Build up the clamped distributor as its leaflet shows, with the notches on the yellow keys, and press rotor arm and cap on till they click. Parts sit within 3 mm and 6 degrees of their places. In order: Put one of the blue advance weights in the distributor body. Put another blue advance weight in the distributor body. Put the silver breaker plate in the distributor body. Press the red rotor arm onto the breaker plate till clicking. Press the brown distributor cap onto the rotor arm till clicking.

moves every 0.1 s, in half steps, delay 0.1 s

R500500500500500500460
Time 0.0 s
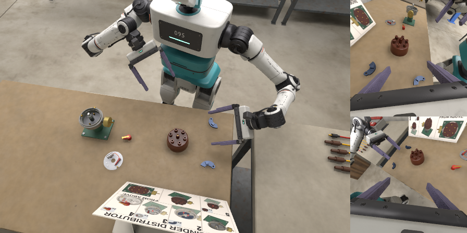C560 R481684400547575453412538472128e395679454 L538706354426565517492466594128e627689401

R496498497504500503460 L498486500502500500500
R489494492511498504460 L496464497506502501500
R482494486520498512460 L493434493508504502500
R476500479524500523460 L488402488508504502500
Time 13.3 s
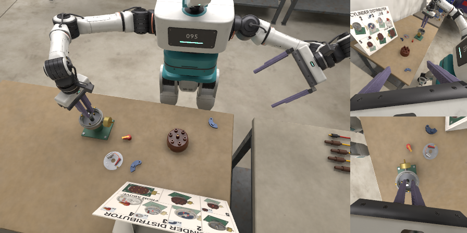C560 R408687361500600500457500410017e388635432 L578650365424565489459466585128e649661421

hold
hold
R513502484500498498515
R531504465
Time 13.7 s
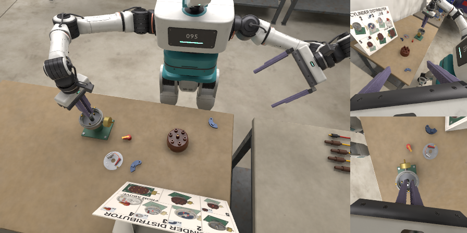C560 R408687360500600500457500410011e389635430 L578650366424565489459466585128e649661421

R550512440502498500500e536486440
R567520419502496500500e554484419
R572530410500494500500
R572540412500494500500
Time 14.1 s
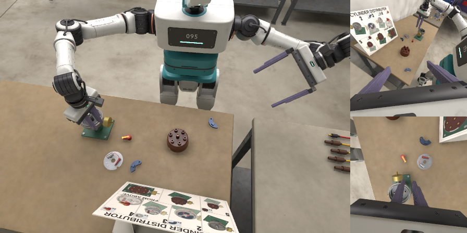C560 R422691343501600502460502408026e400632414 L578650365424565489459466585128e649661421

R571550416498494500500
R575556419
R576560425498496502500
R574562431
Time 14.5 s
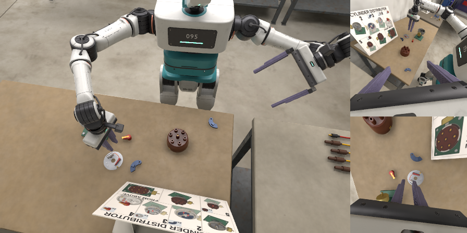C560 R438703326500600502463502407026e418637397 L578650365425565489459466585128e649661421

R566560441496498501500
R556552454
R537538468
R522522480
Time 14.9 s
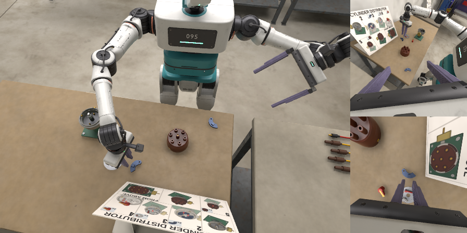C560 R450714316500600501464501407026e434644388 L578650365424565489459466585128e649661421

R510510490
hold
hold
hold
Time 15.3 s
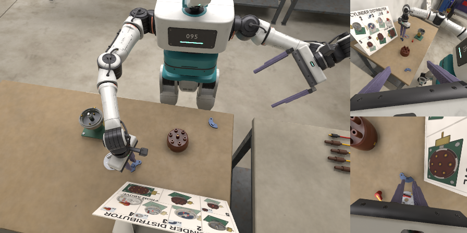C560 R452715315500600500464500407026e436645388 L578650365424565489459466585128e649661421

R504510503
R509522506500498500500
R507530505
R504532503
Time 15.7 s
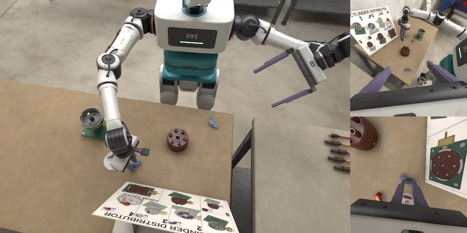C560 R453719315500600500465500406026e435647388 L578650365424565489459466585128e649661421

R500524502
R500516500498500500485
R500508500
hold
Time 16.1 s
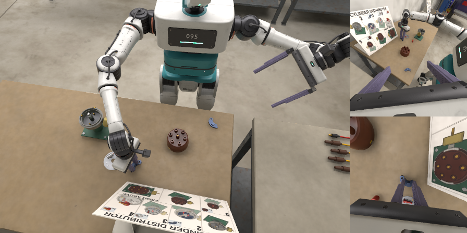C560 R453723316500600500465500406026e434649388 L578650365424565489459466585128e649661421

hold
R500498500
R500488500
R500476500500500500496
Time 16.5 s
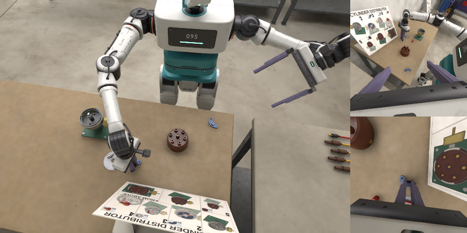C560 R453723316500600500465500406014e434648388 L578650365424565489459466585128e649661421

R500462500
R500452500
R500448500
R500456500
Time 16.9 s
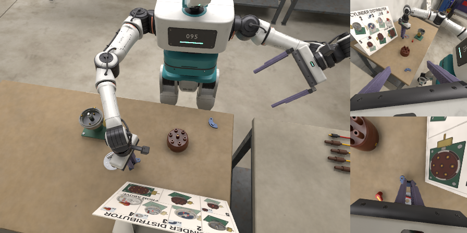C560 R453713316500600500465500406014e434644389 L578650365424565489459466585128e649661421

R500472500
hold
hold
hold
R490490510
